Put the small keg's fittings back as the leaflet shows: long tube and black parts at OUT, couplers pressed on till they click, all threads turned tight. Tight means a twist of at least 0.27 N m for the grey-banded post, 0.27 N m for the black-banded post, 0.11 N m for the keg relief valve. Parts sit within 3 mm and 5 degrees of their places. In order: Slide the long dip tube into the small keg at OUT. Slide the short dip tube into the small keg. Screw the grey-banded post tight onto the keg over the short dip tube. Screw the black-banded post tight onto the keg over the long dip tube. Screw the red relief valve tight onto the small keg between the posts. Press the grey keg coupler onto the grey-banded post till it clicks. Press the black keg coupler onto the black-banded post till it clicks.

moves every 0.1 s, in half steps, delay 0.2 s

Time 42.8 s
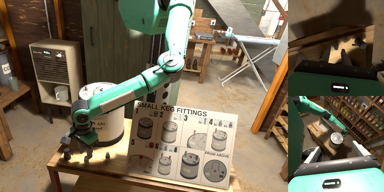C531 R441491518530566431432463436110e358513584 L446662387500600500418500558036e527569419

L500540502
L502522502
L502508502498500500500
hold
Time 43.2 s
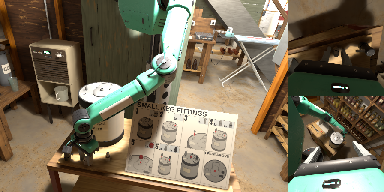C531 R440491518530566431432463436110e358513584 L446671386500600501418499557036e521573423

L500498502
L500498502500500500464
hold
hold
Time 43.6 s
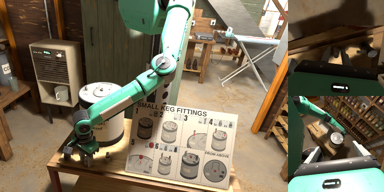C531 R441491518530566431432463436110e358513584 L446672387500600500418500557036e521573424

hold
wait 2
L502480502
L500458502
L494430505496500504500
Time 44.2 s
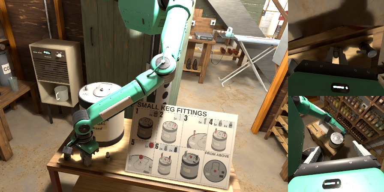C531 R441491518530566431432463436110e358513584 L446672387500600500418500557018e521573424

L491406507495500507500
L487394510493500509500
L481390510491500511500
L479390512491500511500
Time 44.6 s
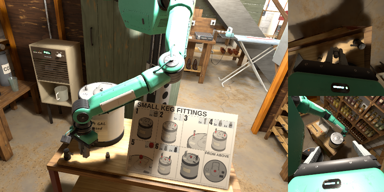C531 R441491518530566431432463436110e358513584 L445658387497600497418499557018e529569419

L478390515491500511500
L478392521493500509500
L481394528493498509500
L482400540
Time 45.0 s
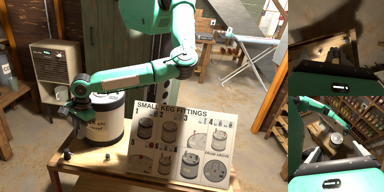C531 R441491518530566431432463436110e358513584 L440635390488599490418496557018e537561413

L482404552498500502500
L484418570502500498500
L488430584504500496500
L493444597507498491500
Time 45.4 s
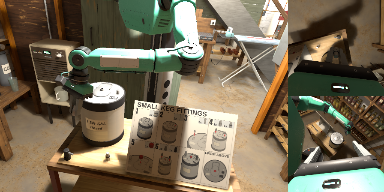C531 R441491518530566431432463436110e358513584 L436613398484598486418494556018e538556410

L498456605511498489500
L507474610513500486500
L513488611512500484500
L513504599513500486500
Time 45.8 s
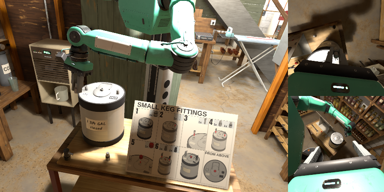C531 R441491518530566431432463436110e358513584 L434600417489599490417496555018e532554410

L511518577511500489500
L507526545
L504524518502500498500
L502514504
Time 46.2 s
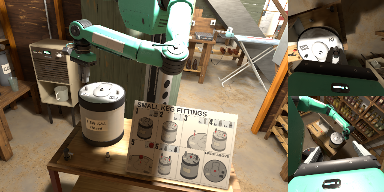C531 R441491518530566431432463436110e358513584 L436600438498600498416499555018e526558413

hold
hold
hold
hold
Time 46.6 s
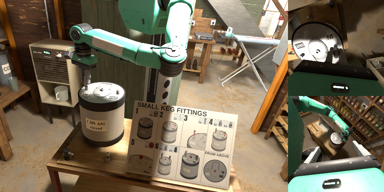C531 R441491518530566431432463436110e358513584 L436604440499600499416500555018e525560414

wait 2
L504500500
L504504498
L504506498
L502508500
L502508502
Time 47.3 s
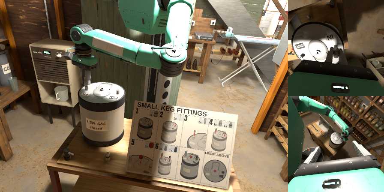C531 R441491518530566431432463436110e358513584 L436605439499600499416500555018e526560414

L502508502
L502506502
L502506502
L502508502
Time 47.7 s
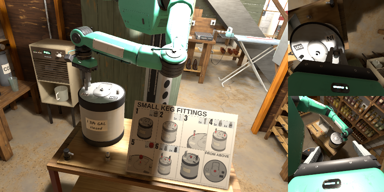C531 R441491518530566431432463436110e358513584 L436607439499600499416500555018e526561414

L502508502
L502506502
L502506502
L502504502
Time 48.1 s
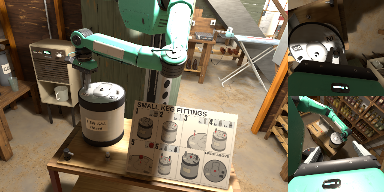C531 R441491518530566431432463436110e358513584 L436609439499600499416500555018e527562414

L502502500
hold
hold
hold
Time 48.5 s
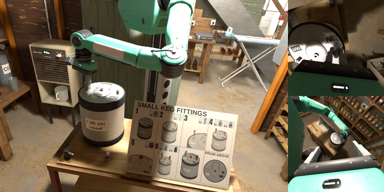C531 R441491518530566431432463436110e358513584 L436610439499600499416500555018e527562415

L502500502500516500500
L502500502500538500500
L502500502500568500500
L502500502500594500500
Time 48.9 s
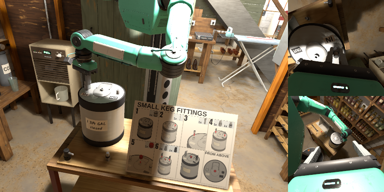C531 R441491518530566431432463436110e358513584 L436610439499600499422500562018e527562414

L502500502500608500500
L502500502500610500500
L502500502500610500500
L502500500500610500500
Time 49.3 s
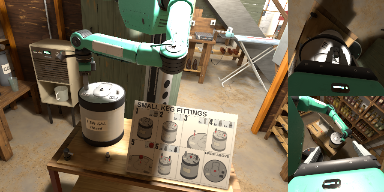C531 R441491518530566431432463436110e358513584 L436610439499600500481500598018e526557412

L502500500500610500500
L502500500500610500500
L502500500500610500500
L502500500500610502500
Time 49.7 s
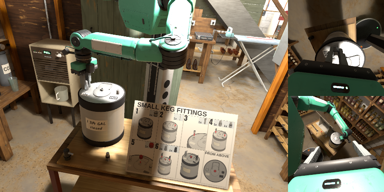C531 R441491518530566431432463436110e358513584 L436610440500600500560500580018e525551409

L502500500500610502500e493472491
L502500500500610502500
L502500500498610502500
L502500500498610502500
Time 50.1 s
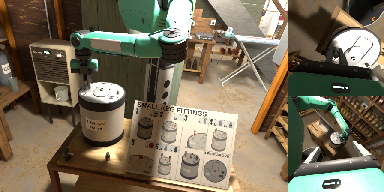C531 R441491518530566431432463436110e358513584 L436610440500600500600500509018e524545407

L502500500500612500500
L502500500500612500500
L502500500500610502500
L502500500500604502500
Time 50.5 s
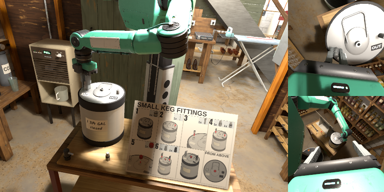C531 R441491518530566431432463436110e358513584 L436610439500600500573500432018e523540406

L500500500500580502500
L500500502500552502514
L500500502500524502500
hold
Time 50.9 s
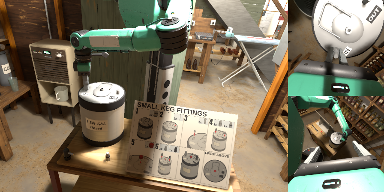C531 R441491518530566431432463436110e358513584 L437610439500600500514500401019e522537405

hold
L502496502500494500500
L502498502500466500500
L502498500500432500500
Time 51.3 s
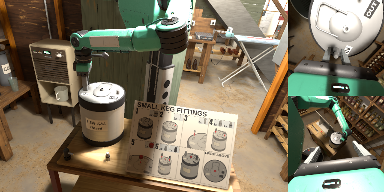C531 R441491518530566431432463436110e358513584 L436610439500600500508500400032e522537405

L502498500500408500500
L502498502500394500500
L502500502500390500500
L502500502500390500500
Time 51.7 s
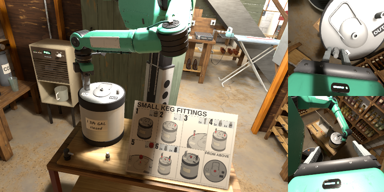C531 R441491518530566431432463436110e358513584 L436610439500600500559500419032e522539405

L502498502500390498500
L502498502500390498500
L500498502500390500500
L502498502500390500500
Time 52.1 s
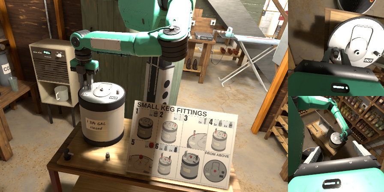C531 R441491518530566431432463436110e358513584 L436610439500600500599500490032e523543406

L502498502500390500500
L502500502500392500500
L500500502500390500500
L502498502500390500500
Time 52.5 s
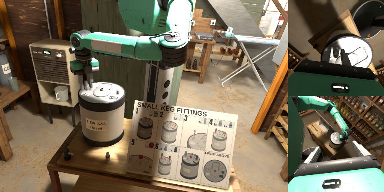C531 R441491518530566431432463436110e358513584 L437610439500600500574500567032e525548408

L502498500498390500500
L502498500498390500500
L500498502500390500500
L502498502500390500500
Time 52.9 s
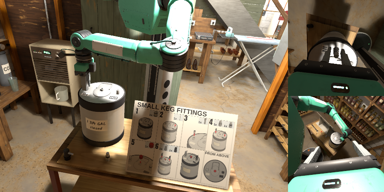C531 R441491518530566431432463436110e358513584 L436610439500600500500500600032e526554410

L502500502500390500500
L502500502500390500500
L502498502500390500500
L502498500500390498500
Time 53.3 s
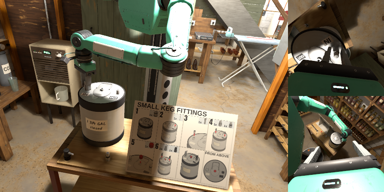C531 R441491518530566431432463436110e358513584 L436610439499600500426500567032e527560413

L500500502500390498500
L500500502500392500500
L502498502500400500500
L502498500500416500500
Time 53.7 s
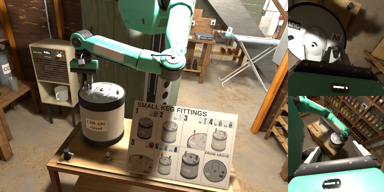C531 R441491518530566431432463436110e358513584 L436610440500600500400500490032e527567417

L502498502500450500500
L502498502
hold
L502500500500502500468
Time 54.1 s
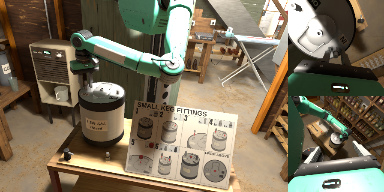C531 R441491518530566431432463436110e358513584 L436610439500600500418500443032e527572421

hold
hold
hold
hold
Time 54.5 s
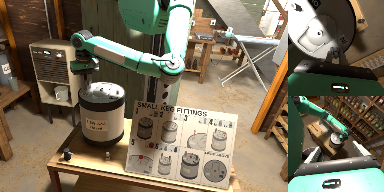C531 R441491518530566431432463436110e358513584 L437610439500600500417500444019e527572421

hold
L502498502498530500500
L502498502498564500500
L502498502500588500500
L502498502500602500500
L502498502500608500500
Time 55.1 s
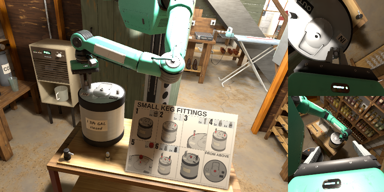C531 R441491518530566431432463436110e358513584 L436610439500600500407500464018e527570420

L502498502500610502500
L502498502500610502500
L502498502500610502500
L502498502500610502500
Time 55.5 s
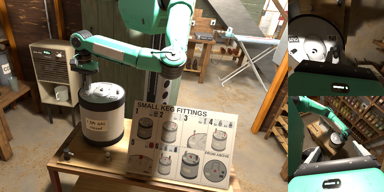C531 R441491518530566431432463436110e358513584 L436610439500600500409500542018e527563415

L502498502500610502500
L502498502500610502500
L502498502500610502500
L504498502500610502500
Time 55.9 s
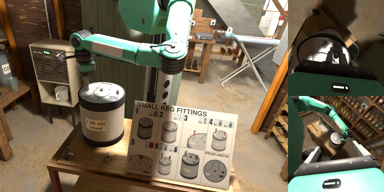C531 R440491518530566431432463436110e358513584 L436610439500600500470500596018e526556412

L504498500500610502500
L504498500500610502500
L502498500500610502500
L502498500500610500500
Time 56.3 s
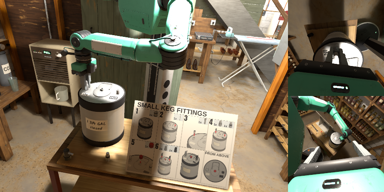C531 R440491518530566431432463436110e358513584 L436610440500600500551500586018e525551409

L502498500500610500500
L502498500500610502500
L502498500500610502500
L502498500500610500500e491474493
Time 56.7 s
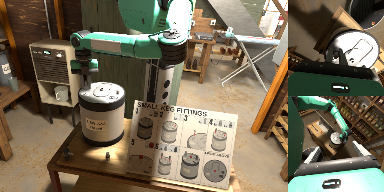C531 R441491518530566431432463436110e358513584 L436610440500600500598500520018e524546407

L502498500500612500500
L502498500500612502500
L502498500500606502500
L500498500500594502500
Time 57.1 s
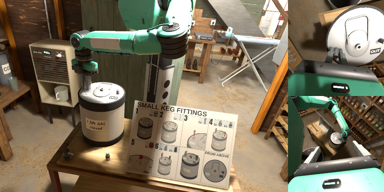C531 R441491518530566431432463436110e358513584 L437610440500600500580500440018e522540406

L500498500500576502514
L500498500500544502500
hold
L502498502500502500500
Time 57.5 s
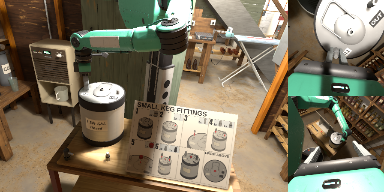C531 R441491518530566431432463436110e358513584 L437610439500600500522500403029e522537405

L502498504500494500500
L502498504500464500500
L502498502500432500500
L502498500500408500500
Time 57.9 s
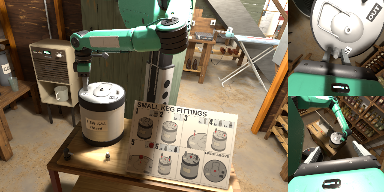C531 R441491518530566431432463436110e358513584 L436610439500600500517500402032e522537405

L502498500500394500500
L502498500500390500500
L502500502500390500500
L502500502500390500500
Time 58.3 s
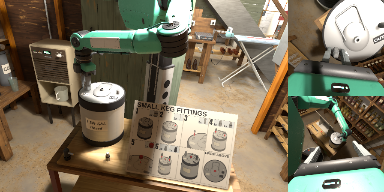C531 R441491518530566431432463436110e358513584 L436610439500600500573500432032e523540406

L500498502500390500500
L500498502500390500500
L502500502500390500500
L502498502500390500500
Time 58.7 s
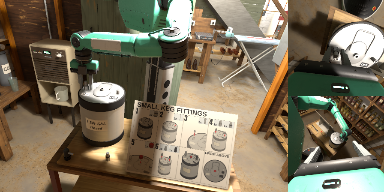C531 R441491518530566431432463436110e358513584 L436610439499600500600501508032e524545407

L502498502500390500500
L502498502500390500500
L502498502500388500500e499518508
L502498502500390500500
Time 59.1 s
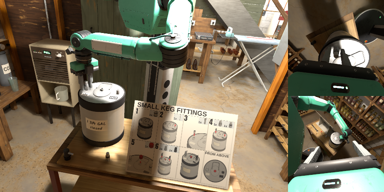C531 R441491518530566431432463436110e358513584 L436610439500600500561500579032e525550409

L500498502500390500500
L502500502500390500500
L502500500500390500500
L502498500500390498500
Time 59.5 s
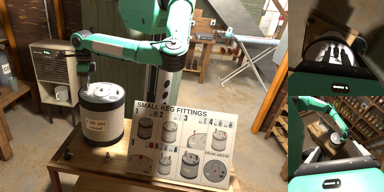C531 R441491518530566431432463436110e358513584 L436610439500600500481500598032e526555411

L500498502500390500500
L500498502500390500500
L502500502500390500500
L502498502500390500500
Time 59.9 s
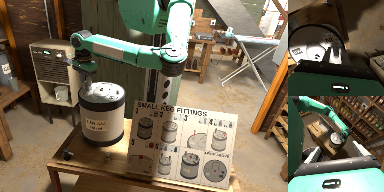C531 R441491518530566431432463436110e358513584 L436610439499600500415500552032e527561414

L502498502500392498500
L502498502500402498500
L502500500500416500500
L502498500500452500500
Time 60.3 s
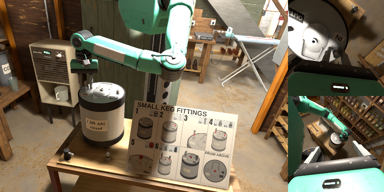C531 R441491518530566431432463436110e358513584 L436610439500600500404500472032e527568418

L502498502500484500500
hold
L502500502500500500468
hold
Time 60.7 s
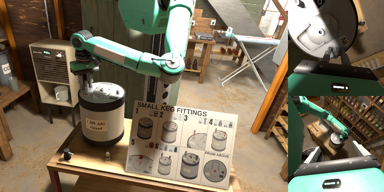C531 R441491518530566431432463436110e358513584 L436610439500600500422500437032e527571421

hold
hold
hold
hold
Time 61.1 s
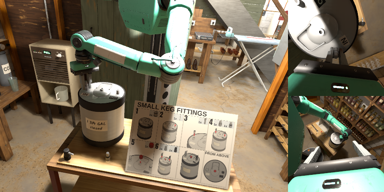C531 R441491518530566431432463436110e358513584 L437610439500600500422500437018e527571421

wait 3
L500500502
hold
hold
L500500502498536500500
L500500502498574500500
L500500502500596500500
L500500502500606502500
L502500502500608502500
